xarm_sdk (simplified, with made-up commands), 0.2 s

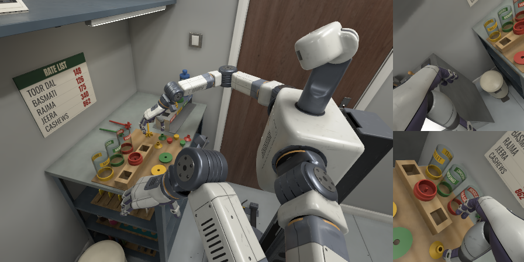R 620 -152 993, 0 -1 -100, 88 47 0, 73, tips 15 3 124, 24 91 125, 6 90 126, -10 41 66, -22 39 60. L 400 310 1141, 0 0 -100, -100 0 0, 96, tips 15 12 123, 21 -106 124, 4 -106 125, -13 -107 122, -28 -104 102. Base. Camera 265 548 1589, 15 -78 -61, -97 -25 7
right.set_servo_cartesian([620.4, -152.0, 993.1, 180.0, 0.4, 118.2])
right.set_gripper_position(642)
right.move_thumb(15.4, 3.1, 124.5)
right.move_index(23.7, 90.7, 125.5)
right.move_middle(6.2, 90.4, 125.7)
right.move_ring(-10.0, 40.6, 65.7)
right.move_little(-21.7, 38.7, 59.9)
left.set_servo_cartesian([399.6, 310.3, 1141.5, 179.9, 0.0, -89.9])
left.set_gripper_position(850)
left.move_thumb(15.0, 12.0, 123.1)
left.move_index(21.1, -105.6, 124.2)
left.move_middle(4.0, -106.2, 125.3)
left.move_ring(-12.6, -106.9, 121.5)
left.move_little(-28.2, -104.4, 102.2)
base.move(0.0, 0.0, 0.0)

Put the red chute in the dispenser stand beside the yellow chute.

right.set_servo_cartesian([634.0, -100.4, 987.1, 180.0, 0.4, 118.7])
right.set_gripper_position(640)
right.move_thumb(15.5, 2.6, 124.5)
right.move_index(24.3, 90.2, 125.4)
right.move_middle(6.2, 90.6, 125.7)
right.move_ring(-10.1, 40.7, 65.8)
right.move_little(-21.4, 38.6, 59.8)
left.set_servo_cartesian([399.8, 310.2, 1142.1, 180.0, 0.0, -89.9])
